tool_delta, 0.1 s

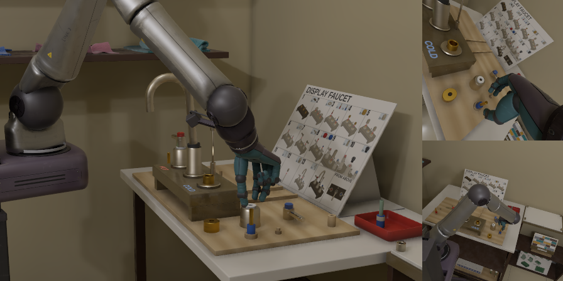R 85 380 1263, 0 100 0, 59 0 80, 38, tips 15 20 125, 24 74 126, 6 73 126, -10 40 66, -22 39 60. Base. Camera 479, 0 20 98, 100 0 0

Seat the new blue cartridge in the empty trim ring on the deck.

R501498502500500500500t500500500i500501500m500500500l500500500 B500500500
